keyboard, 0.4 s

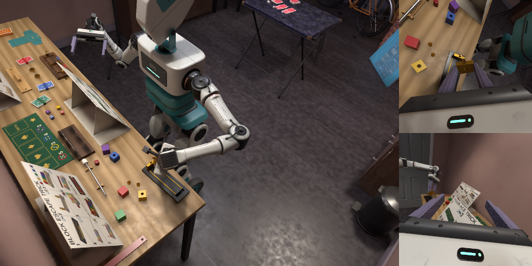R -474 822 1169, 13 7 -99, -98 -13 -14, 128. L -94 1043 720, -21 81 55, 26 -50 83, 49. Base. Camera 1192, 6 76 65, 100 -8 0

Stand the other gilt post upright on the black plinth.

L> d64 f18 s58 k4 e9 j24 x10
